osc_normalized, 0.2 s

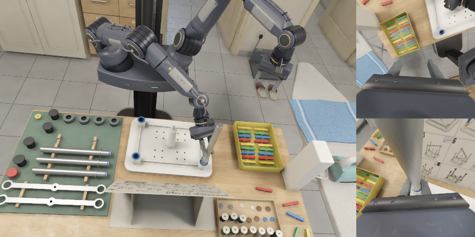R 553 305 154, 65 29 -70, 40 -92 0, 24. L 358 501 381, 0 0 -100, -44 -90 0, 66. Base. Camera 1086 65 1061, -61 10 -79, 0 99 13

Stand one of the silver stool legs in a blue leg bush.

[0.001, -0.005, -0.085, 0.000, 0.000, 0.000, 0.83, 0.000, 0.000, 0.000, 0.000, 0.000, 0.000, -0.20, 0.000, 0.000, 0.000]
